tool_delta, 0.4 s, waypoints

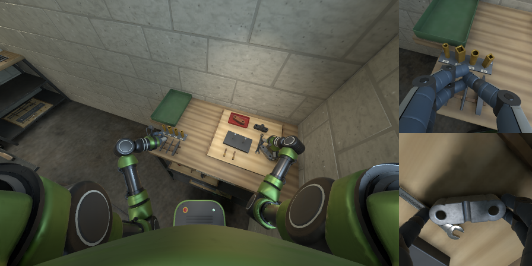R 443 808 364, 5 100 2, 40 0 -92, 97, tips 0 -57 145, 12 56 146, -12 57 146. L -220 660 397, 14 66 74, 98 0 -18, 0, tips 0 5 145, 12 -4 146, -12 -4 146. Base. Head 0 58. Camera 848, 0 85 53, 100 0 0

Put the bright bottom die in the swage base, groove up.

R499500501500500500480t500535498i500473500m500474501 L500500500500500500501t500498499i500501499m500500500 B500500500
